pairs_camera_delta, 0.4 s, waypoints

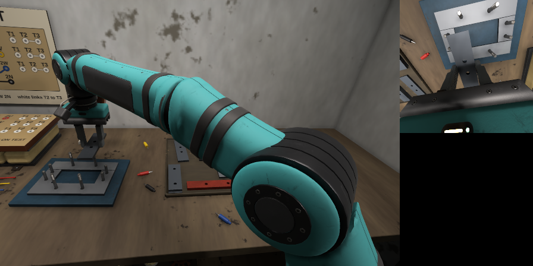R -325 29 630, -7 87 49, -99 -1 -13, 40. Camera 465, 7 -87 -48

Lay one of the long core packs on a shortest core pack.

position x=-101 y=+26 z=-43 rotation rx=-0.1 ry=+2.0 rz=+1.1 grip=-10
